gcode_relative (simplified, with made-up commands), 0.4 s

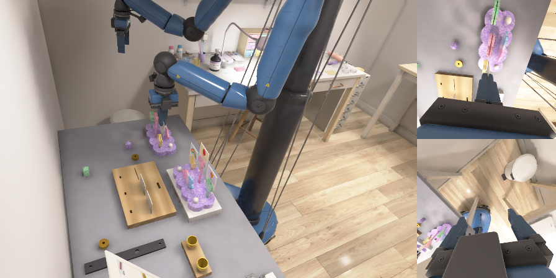R 539 -374 249, 0 0 -100, -14 -99 0, 94. L 390 63 145, 0 0 -100, -98 -19 0, 0. Base. Camera 464 910 742, -23 -76 -61, -97 18 14

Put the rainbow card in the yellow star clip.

T2 G91 G1 X6.2 Y-0.3 Z-4.3 A0.0 B0.0 C0.0 S0.2
